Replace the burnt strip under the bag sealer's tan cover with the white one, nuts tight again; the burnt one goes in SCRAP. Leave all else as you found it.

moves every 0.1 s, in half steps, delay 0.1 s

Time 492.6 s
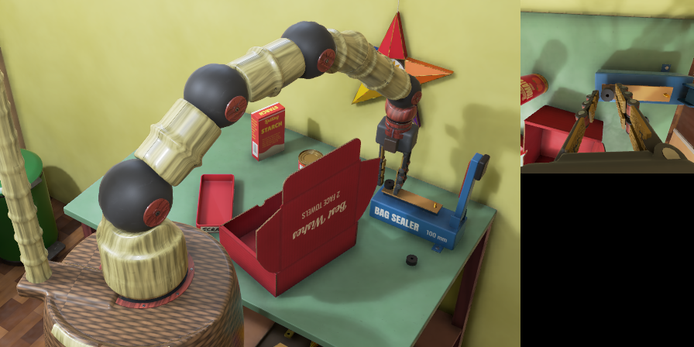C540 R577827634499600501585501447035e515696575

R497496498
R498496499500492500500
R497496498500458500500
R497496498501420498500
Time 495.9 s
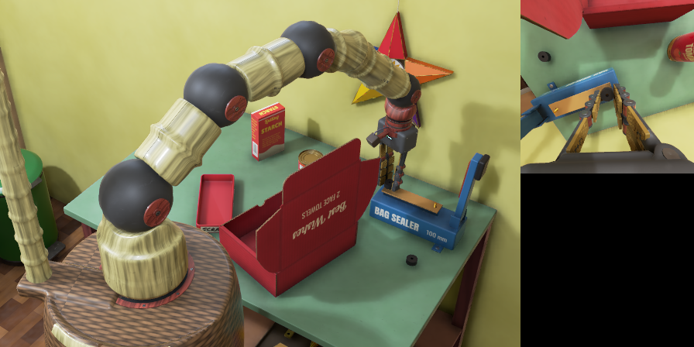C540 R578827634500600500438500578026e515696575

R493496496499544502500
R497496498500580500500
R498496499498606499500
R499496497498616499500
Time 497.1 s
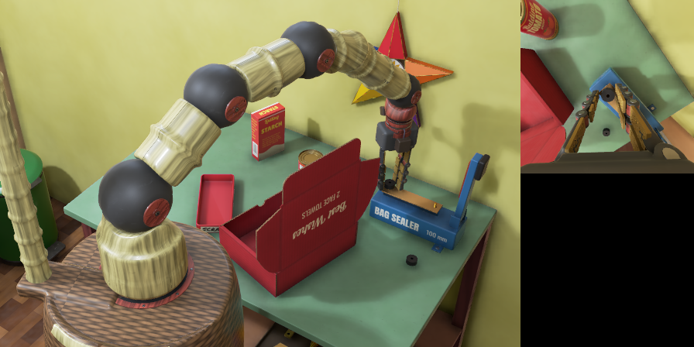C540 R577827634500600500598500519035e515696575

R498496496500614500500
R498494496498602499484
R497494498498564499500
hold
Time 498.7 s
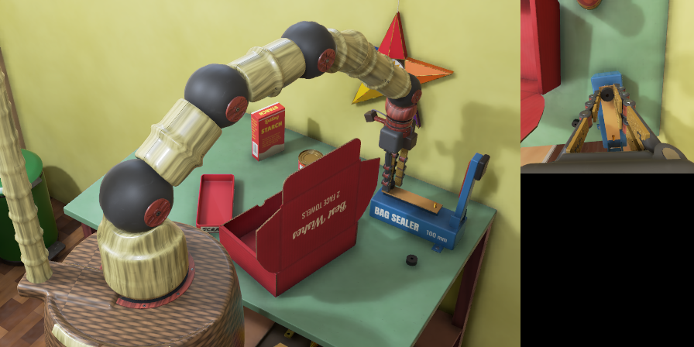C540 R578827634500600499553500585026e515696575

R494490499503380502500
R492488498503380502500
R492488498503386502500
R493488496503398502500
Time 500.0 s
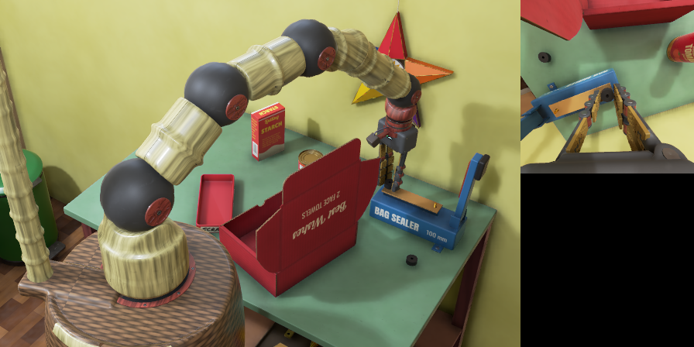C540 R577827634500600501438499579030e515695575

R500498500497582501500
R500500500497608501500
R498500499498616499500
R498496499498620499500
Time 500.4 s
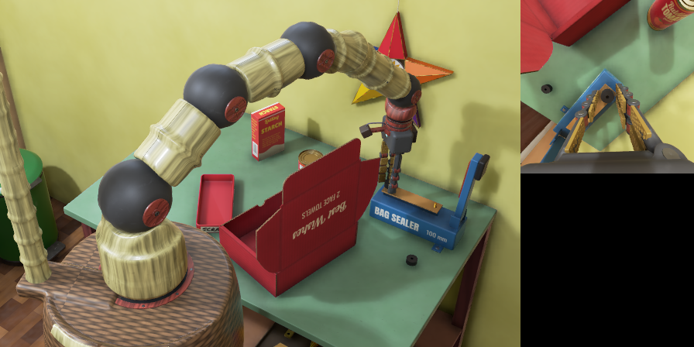C540 R577827634499600500492500600036e515697575

R497494498500620500500
R498494496500620500500
R498494496498620499500
R497494498498620499500
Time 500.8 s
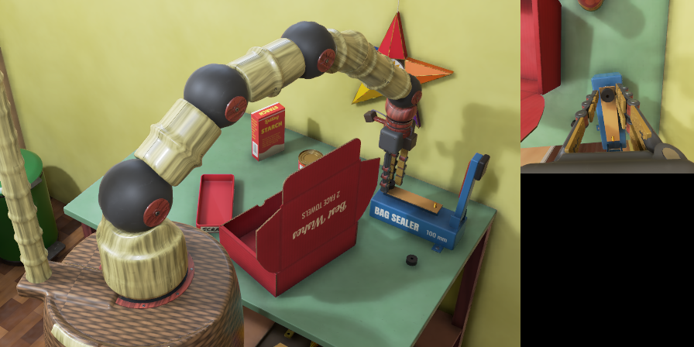C540 R578827634499600500568500573036e515696575

R496496500498620499500
R497496498498620499500
R497496498498618499500
R497494498500614500500
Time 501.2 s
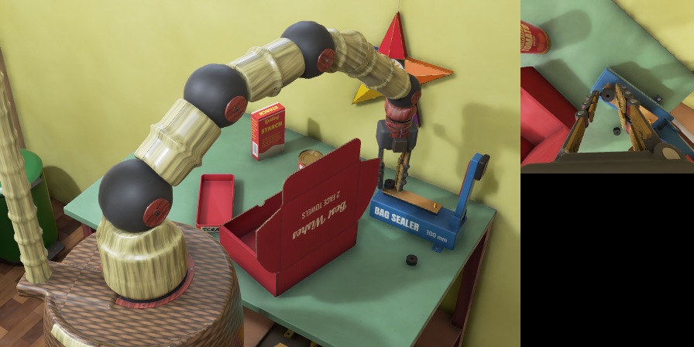C540 R577827634500600500599500488036e515696575

R497496498500602500483
R498496496500564500500
hold
hold
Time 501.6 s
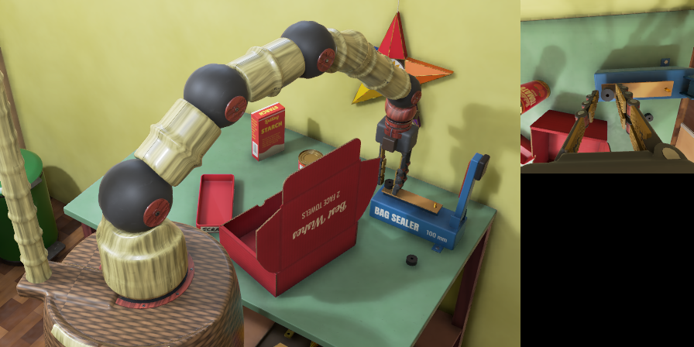C540 R577827634500600500583501444036e515696575

R498496499500492500500
R498496499500458500500
R498496499500420500500
R497496501503394499500
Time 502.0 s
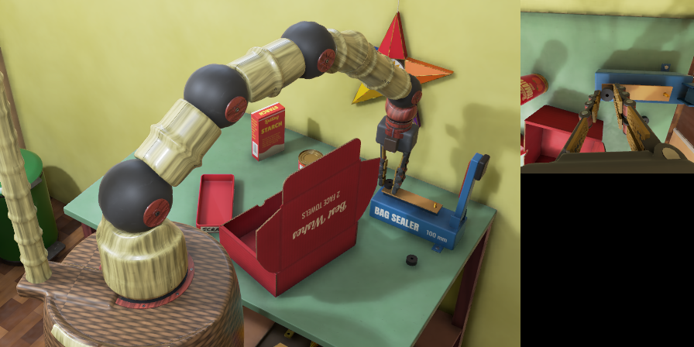C540 R578827634499600500591501459026e515696575

R496496500503384499492
R496496500503380499500
R496494500502380501500
R496494500502380501500
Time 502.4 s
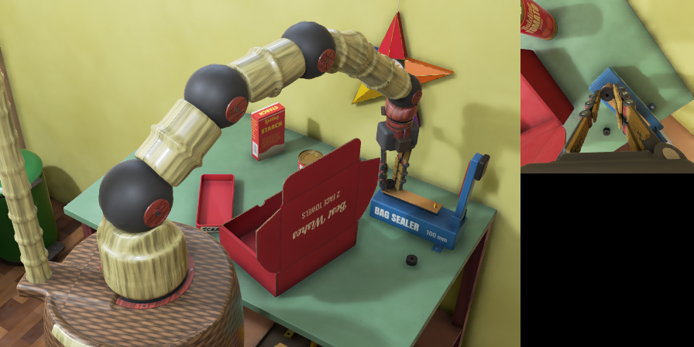C540 R578827634500600500593500538026e515696575

R494492499503380502500
R494492499503380502500
R492490498503380502500
R492490498504378500500
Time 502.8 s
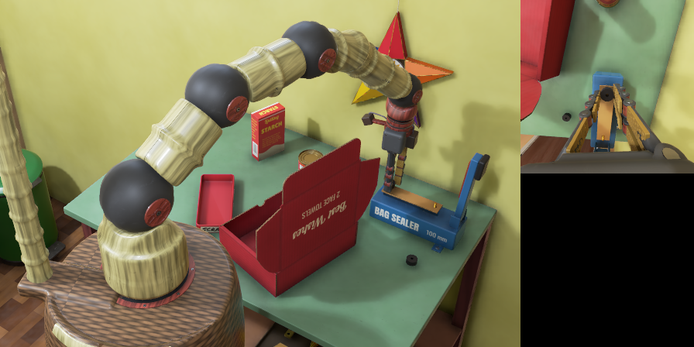C540 R578827634500600500534500594026e515696575

R492488498503380502500
R492488498502386501500
R493490496502398501500
R493496496500436500500
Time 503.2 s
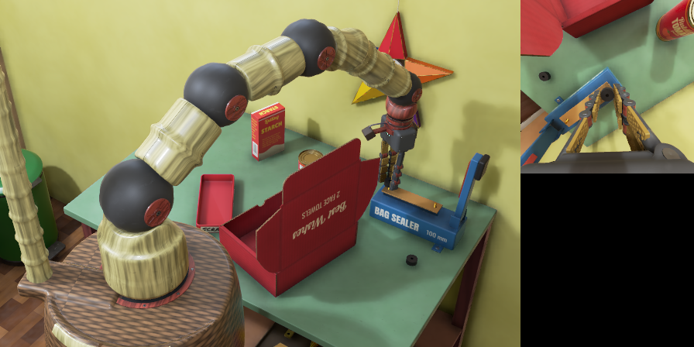C540 R578825634500600501455499589026e515695575

R493498496499474502500
hold
hold
R493480496
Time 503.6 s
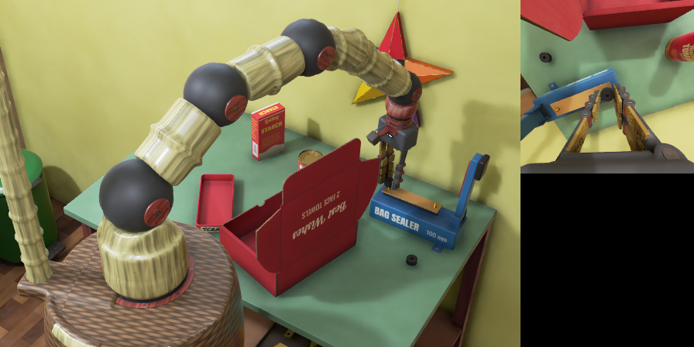C540 R578825634500600501438500579026e515695575

R488464500499506502500
R468458516499518502500
R449468533500528500500
R433492545498534499500
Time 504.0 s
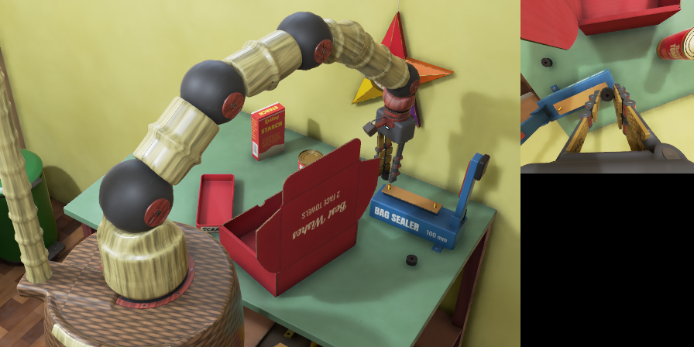C540 R572819637499600501447499585026e511690576

R433514549498536499500
R442548541499538502500
R456576528502538501500
R474592513502540501500
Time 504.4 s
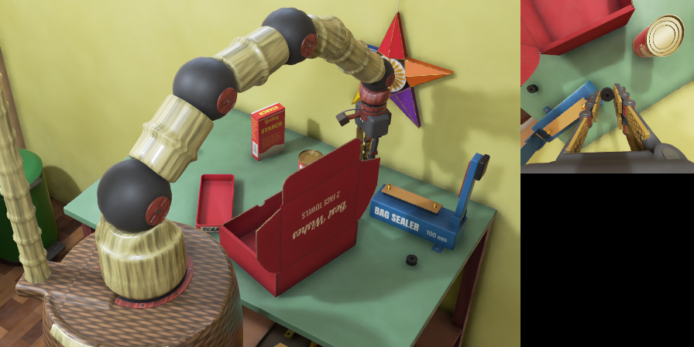C540 R562825646499600499467500594026e507692581

R483594506501538498500
R492580502501534498500
R494564499501526498500
R497540498503516499500
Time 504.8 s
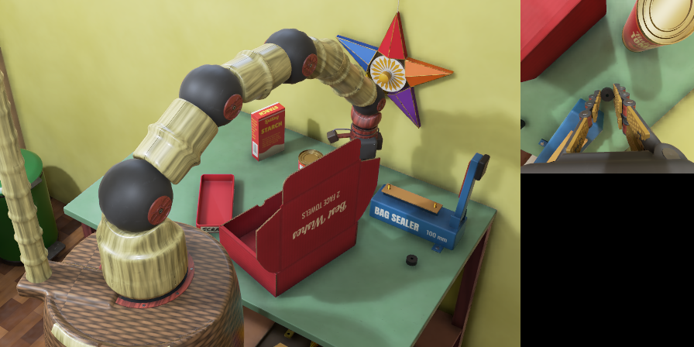C540 R559844648499600500492500600026e507706585

R498524496501506498510
R499508497501502498509
R498500499500500500500
hold
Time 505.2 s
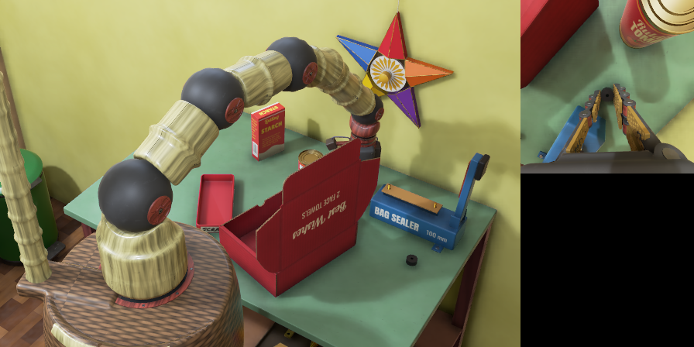C540 R559849647500600500497500600028e508711586

hold
hold
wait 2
R497476498500500500513
R498452496500504500500
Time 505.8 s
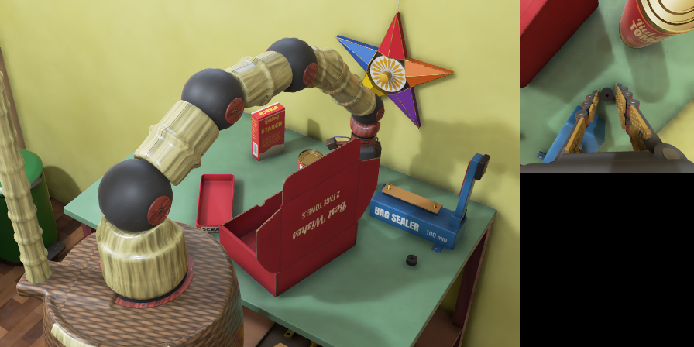C540 R559849647499600500496500600035e508711586

R505420496501516498500
R512404486500528500500
R533400475500534500500
R551410460499538502500
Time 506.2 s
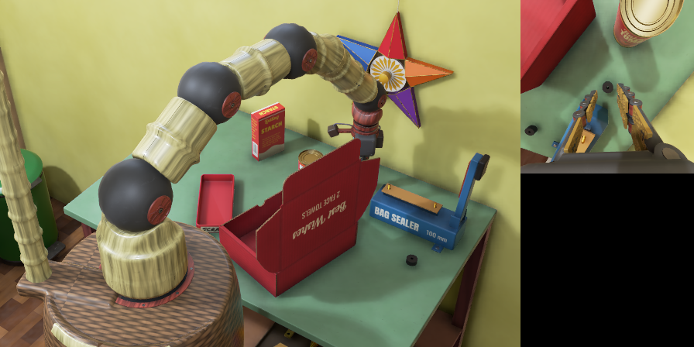C540 R561836647500600501506499600045e507700583

R572438447499540502500
R587464437497540501500
R592490431498538499500
R589504433498538499500
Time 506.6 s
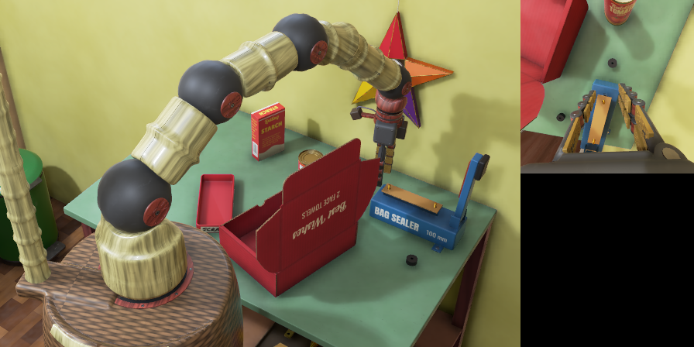C540 R574823637499600501533500594048e513694576

R570518446500532500500
R547526462500524500500
R521526480499514497500
R505518491499506497478
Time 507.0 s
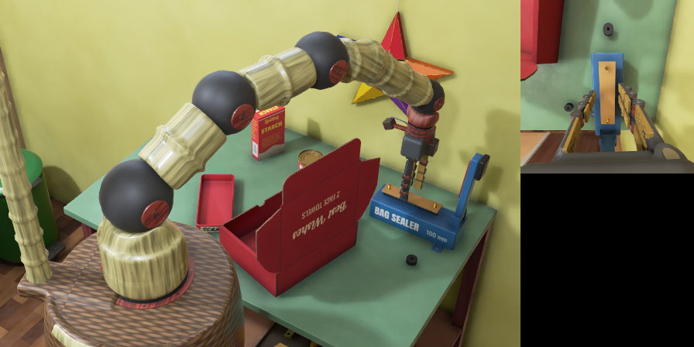C540 R590827626498600500553500585048e521700570

R496508500
hold
hold
R499496497500498500500
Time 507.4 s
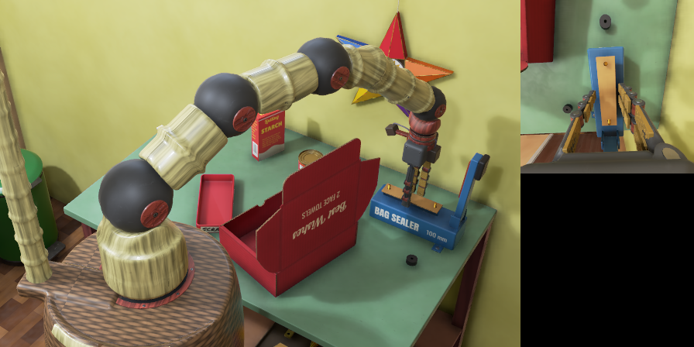C540 R591830625500600500556500583048e522702570

hold
hold
hold
hold
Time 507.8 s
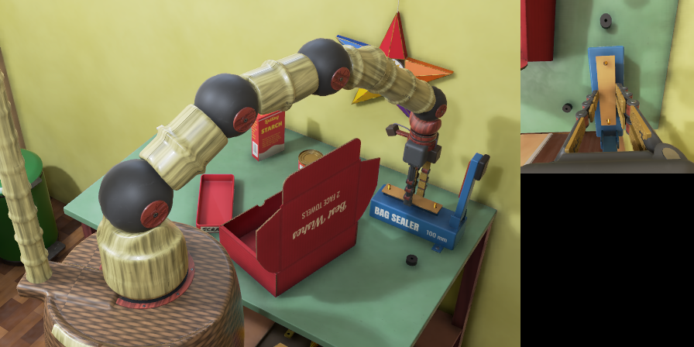C540 R591830625499600500555500584035e522703570

R497476498
R497454498501500498500
R497432494508498491500
R498426487514496483500
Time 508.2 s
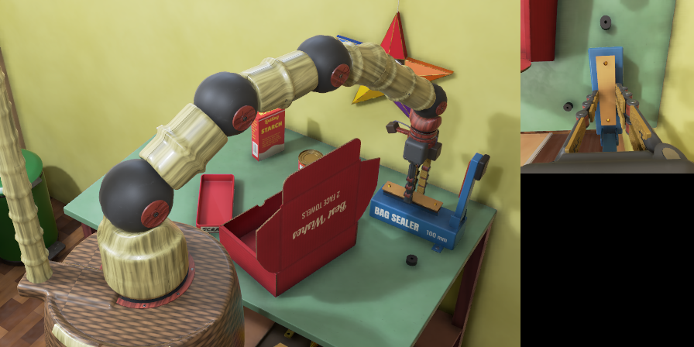C540 R591827625500600500555500584034e522699569

R500424472519494474500
R502430453520492470500
R504444424515490474500
R507460398506488481500
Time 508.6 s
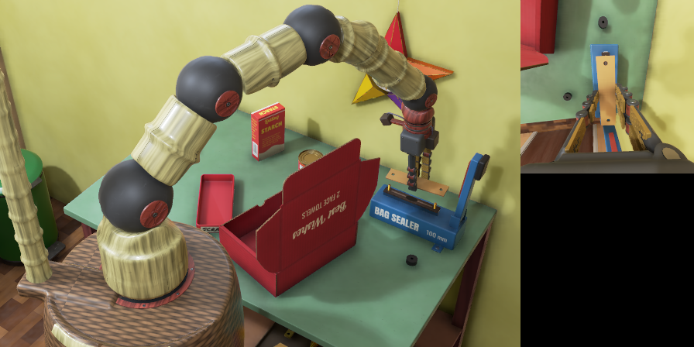C540 R591813620516598513550481585034e515679561

R505482386498486487500
R496500382493486492500
R479518387491486495500
R463530391489484499500
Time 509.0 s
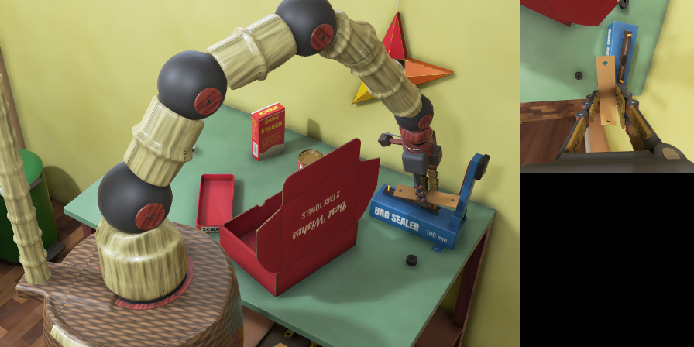C540 R592809596525595516538475589034e512666546

R444546404487482502500
R433558420487480506500
R427572438485480514500
R430584453484478521500
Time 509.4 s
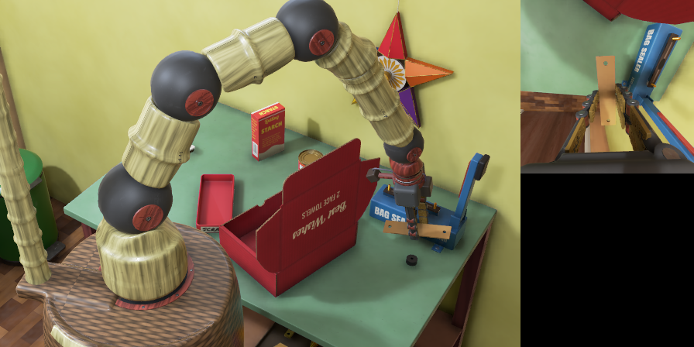C540 R581820578521597512526483595034e513668542

R441596466484476523500
R451602477484476523500
R467594486488478521500
R479578493492482514500
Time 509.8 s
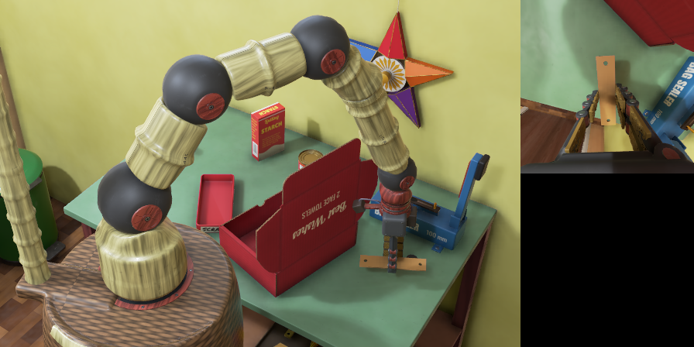C540 R571837572506600504514495599034e519678545

R490552497496488507500
R493528496500496500510
R497508498501500498509
hold
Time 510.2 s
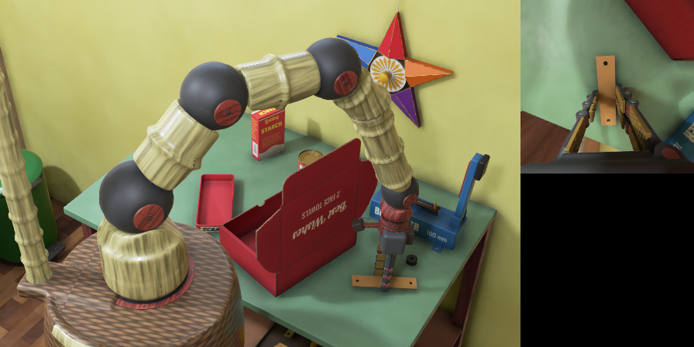C540 R569850571499600500505500600034e524689547

hold
hold
hold
hold
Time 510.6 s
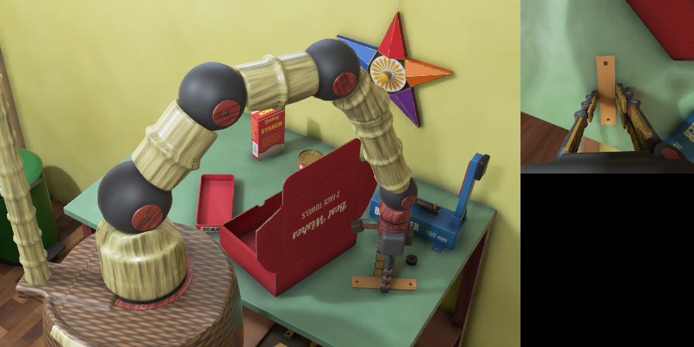C540 R569850571500600500505500600041e524690547

hold
hold
hold
R498480499500500500490
R500458500501502498500
